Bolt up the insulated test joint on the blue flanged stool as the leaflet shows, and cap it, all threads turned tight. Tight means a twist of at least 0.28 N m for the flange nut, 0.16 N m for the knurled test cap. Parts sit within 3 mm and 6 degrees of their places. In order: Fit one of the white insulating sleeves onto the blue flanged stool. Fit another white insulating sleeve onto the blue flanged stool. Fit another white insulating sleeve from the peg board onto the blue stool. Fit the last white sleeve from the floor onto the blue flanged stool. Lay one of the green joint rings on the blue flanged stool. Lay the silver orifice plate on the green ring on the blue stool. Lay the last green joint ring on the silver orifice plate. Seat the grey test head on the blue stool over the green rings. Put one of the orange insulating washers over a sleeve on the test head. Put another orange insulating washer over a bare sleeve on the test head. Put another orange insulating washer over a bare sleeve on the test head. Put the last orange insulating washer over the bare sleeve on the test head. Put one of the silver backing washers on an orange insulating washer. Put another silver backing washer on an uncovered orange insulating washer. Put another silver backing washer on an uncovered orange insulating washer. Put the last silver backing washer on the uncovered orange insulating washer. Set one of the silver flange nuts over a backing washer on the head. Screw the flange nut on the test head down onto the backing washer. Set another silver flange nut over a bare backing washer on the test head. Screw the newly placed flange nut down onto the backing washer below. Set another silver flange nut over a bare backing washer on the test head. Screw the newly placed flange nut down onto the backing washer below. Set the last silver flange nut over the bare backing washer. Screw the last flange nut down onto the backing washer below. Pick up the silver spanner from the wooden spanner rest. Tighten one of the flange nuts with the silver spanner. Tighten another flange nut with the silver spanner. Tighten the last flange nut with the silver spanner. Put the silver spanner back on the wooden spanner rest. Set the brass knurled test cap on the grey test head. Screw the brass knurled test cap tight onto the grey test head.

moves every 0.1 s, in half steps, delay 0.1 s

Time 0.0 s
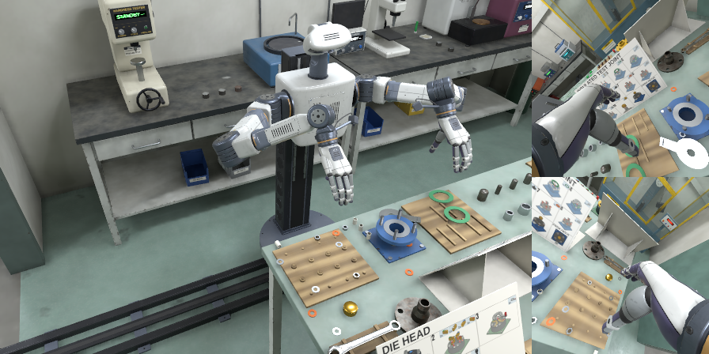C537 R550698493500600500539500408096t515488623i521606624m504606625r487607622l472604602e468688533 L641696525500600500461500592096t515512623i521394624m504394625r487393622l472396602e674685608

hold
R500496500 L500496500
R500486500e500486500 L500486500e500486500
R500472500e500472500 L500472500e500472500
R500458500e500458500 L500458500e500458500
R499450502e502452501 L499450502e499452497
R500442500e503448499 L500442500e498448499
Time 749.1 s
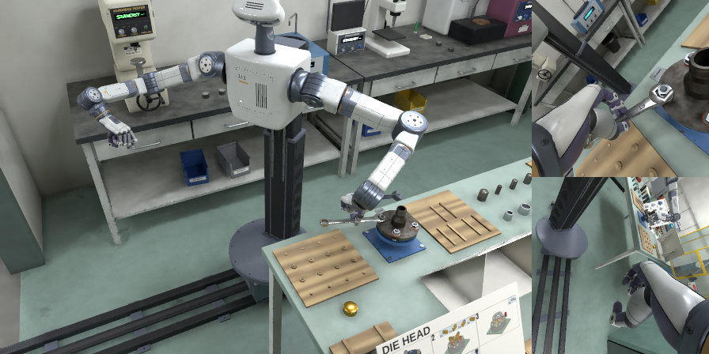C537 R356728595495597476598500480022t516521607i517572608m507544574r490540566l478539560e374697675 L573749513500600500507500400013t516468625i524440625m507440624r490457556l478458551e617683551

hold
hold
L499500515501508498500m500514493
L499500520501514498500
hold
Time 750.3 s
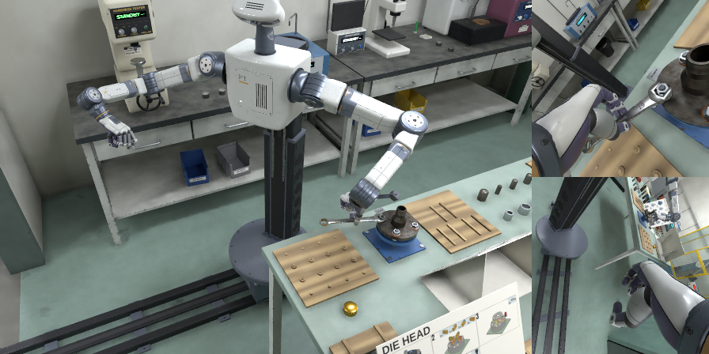C537 R357728595495597476598500481022t516521607i517572608m507544574r490540566l478539560e374697675 L573750515500600499499499400013t517470625i522441625m506442624r490457556l478458551e617683551

hold
L498500517503502499500
hold
hold
L499500520502506501500
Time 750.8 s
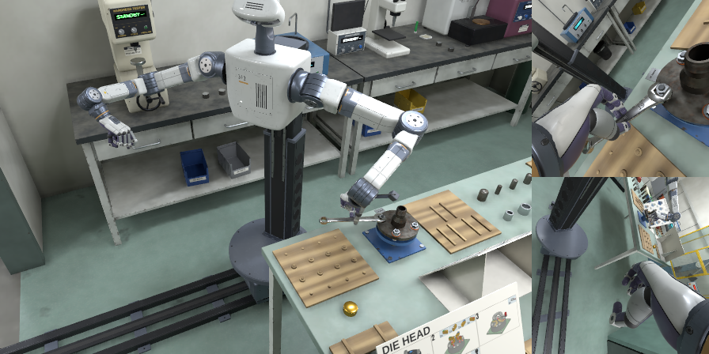C537 R357728595495597476598500481022t516521607i517572608m507544574r490540566l478539560e374697675 L573750515500600499496499400013t516470625i522441624m506442624r490457556l478458551e617683551

L500500522502510501500e503494504
L499500521e503496504
hold
Lt503456478i499515494m500509496
hold
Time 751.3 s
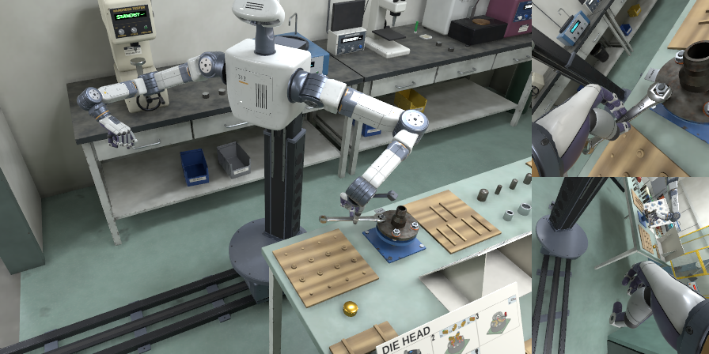C537 R356728595495597476598500480022t516521607i517572608m507544574r490540566l478539560e374697675 L573750516500600498492498400013t516471625i522441624m506442624r490457556l478458551e617682552

hold
L501498521504506500500
L500498522504510500500
L500500522
L499500520503504499500
L500500518t502456477i498514494
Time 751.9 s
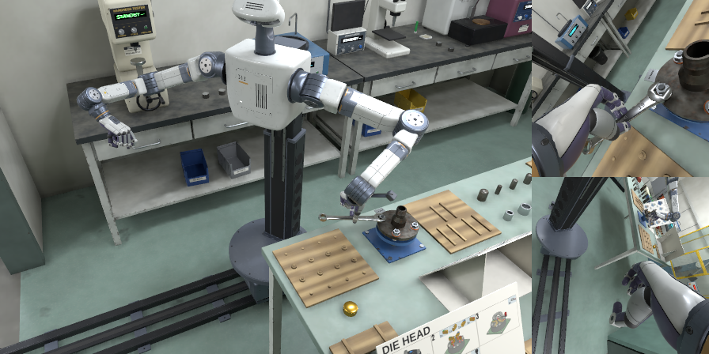C537 R356728595495597476598500480022t516521607i517572608m507544574r490540566l478539560e374697675 L573750517500600499488499401014t516471625i523441625m507442624r490457556l478458551e618682552

hold
hold
L501500521503506499500
L502500523503510499500
L502498523
hold
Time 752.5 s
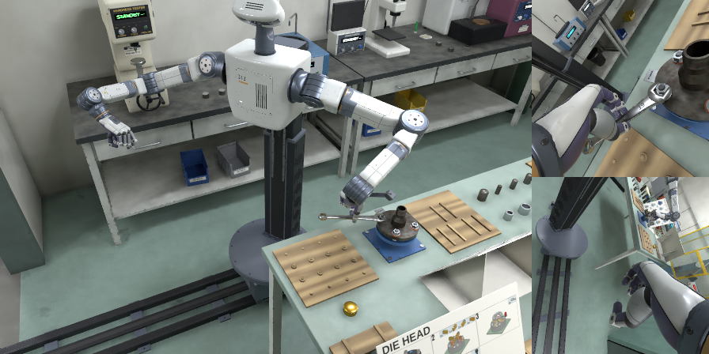C537 R356728595495597476598500480022t516521607i517572608m507544574r490540566l478539560e374697675 L573750518500600498484498401014t516471625i524441625m507442624r490457556l478458551e618682552

hold
L501500516504502500500
hold
hold
hold
L503500521502506501500
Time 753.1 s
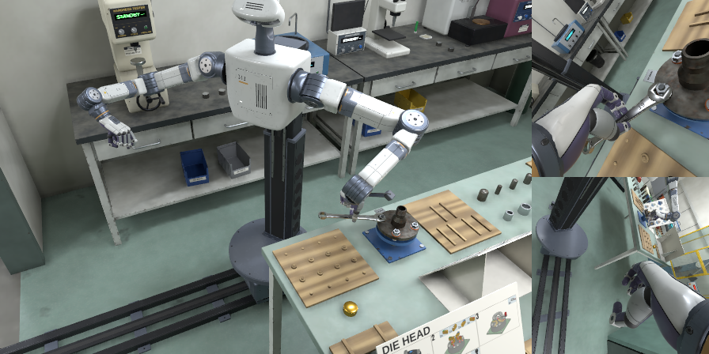C537 R356728595495597476598500481022t516521607i517572608m507544574r490540566l478539560e374697675 L573750518500600499483499401014t516470625i524441625m507442624r490457556l478458551e618682552

L502500523503510499500
L502500523t501456477
hold
Lt504456478i497516493m499514491
hold
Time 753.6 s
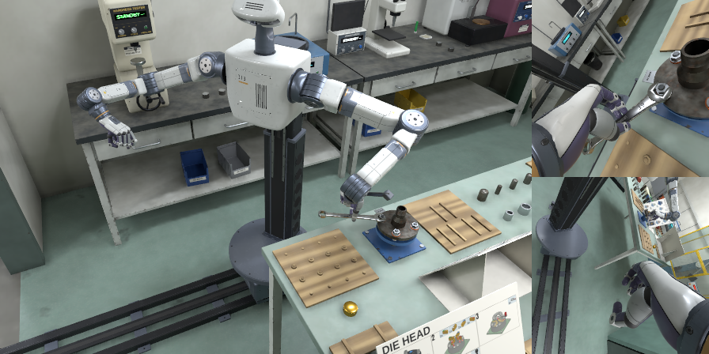C537 R356728595495597476598500480022t516521607i517572608m507544574r490540566l478539560e374697675 L573750519500600499479499402014t516471625i523441624m507443624r490457556l478458551e618682552

hold
L503498521504506502500m497512493
L504498524504510502500
hold
L503500521503504499500
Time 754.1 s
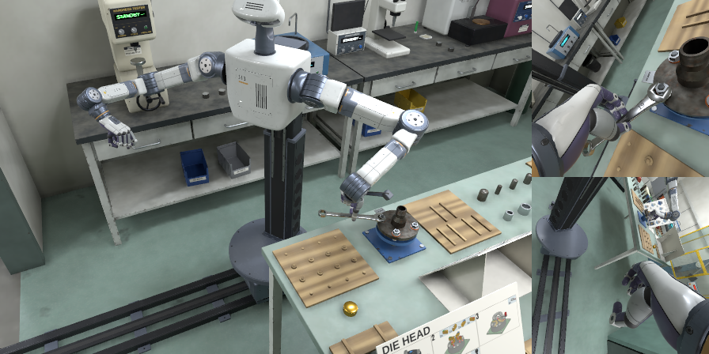C537 R356728594495597476598500480022t516521607i517572608m507544574r490540566l478539560e374697675 L573750520499600499475498403013t517472625i523442624m505445622r490457556l478458551e618683553

hold
hold
hold
L501500512504492500500
L499500506504486500500
L498500499503480499500
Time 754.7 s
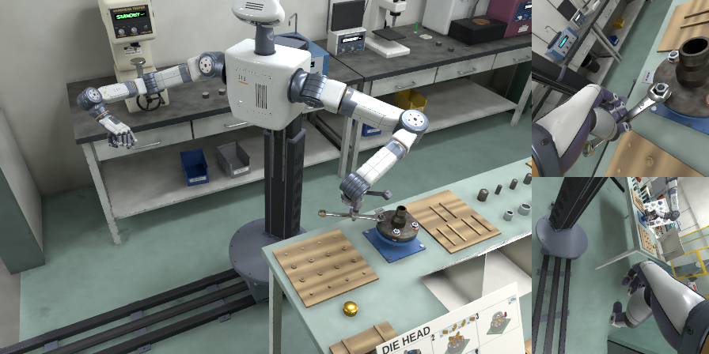C537 R356728595495597476598500481022t516521607i517572608m507544574r490540566l478539560e374697675 L573750520500600499477499403013t517472625i523442624m505445622r490457556l478458551e618683553

L500500496503480499500
L499498497
Lt506457479m500514493
L499498502500498500500
hold
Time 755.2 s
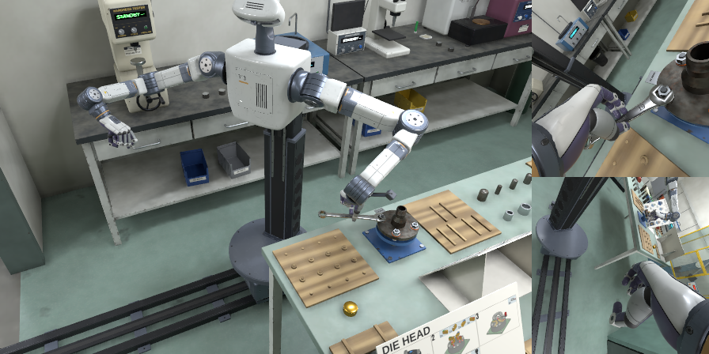C537 R357728595495597475598500481022t516521607i517572608m507544574r490540566l478539560e374697675 L573750519500600500487500401013t515470625i523441624m506442623r490457556l478458551e618683552

hold
Lt506462483i498515494m499514494l500500499
Lt505466485i498513494m499512494
Lt505468487i498512495m499511495
Lt505470488i498511496
Lt505471489i498510496m499510495
Lt505472489
Lt504473490
L501500498500496500500m499510496
L499500493500488500500t505474491
L496498489500486500500i499509497
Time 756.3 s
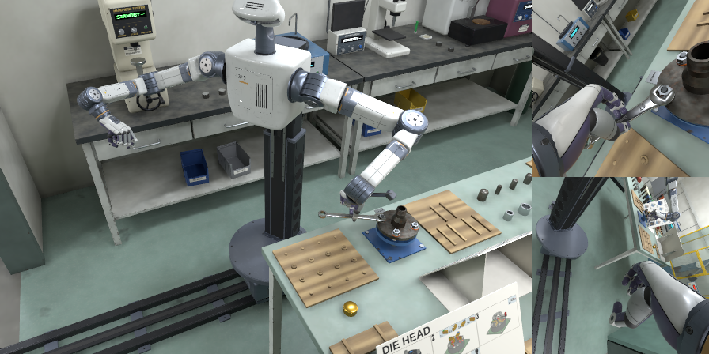C537 R357728595495597475598500481022t516521607i517572608m507544574r490540566l478539560e374697675 L573750519500600500488500401014t516470625i523441625m506441623r490457556l478458550e618683552

L494498490498488499500
L493498492
L490498493500494500500
L492500494t499488495m500501500
Li499506498
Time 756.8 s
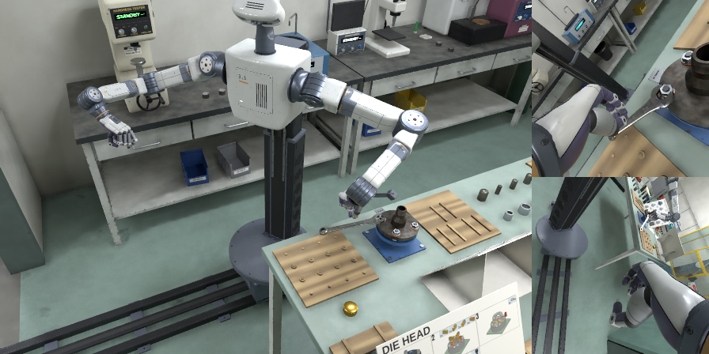C537 R356728595495597475598500481022t516521607i517572608m507544574r490540566l478539560e374697675 L571749517500600500497500400000t519453620i523444624m506450620r490457556l478458550e617681550

Lt496507504i501500502m501496506r500503510l501503509
Lt497506504m501497505
Lt497504503i501502501m500499503
Lt499499501i500505500m500503500
Li500506500r500500501
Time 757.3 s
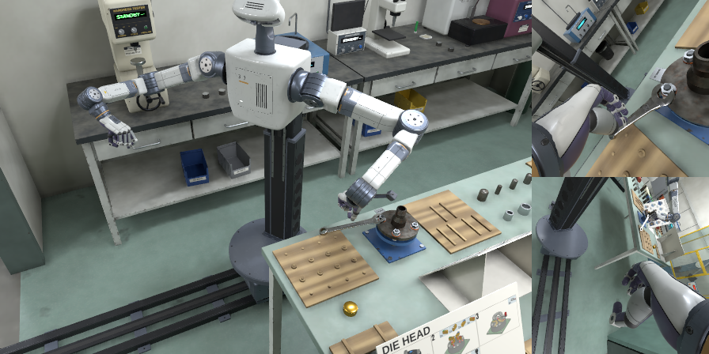C537 R357728595495597475598500481022t516521607i517572608m507544574r490540566l478539560e374697675 L571750516500600500497500400000t515458624i524444626m506447625r490460565l478461559e617681550

Lt501492497i499504498m500504498r500500499
Lt502482493i498508496m499508496r500500497l501499498
Lt501490497i499503498m499505498l501499497
Lt500496499i500501499m500502499r500500497
Lt500497499i500501500r500500497l500500498
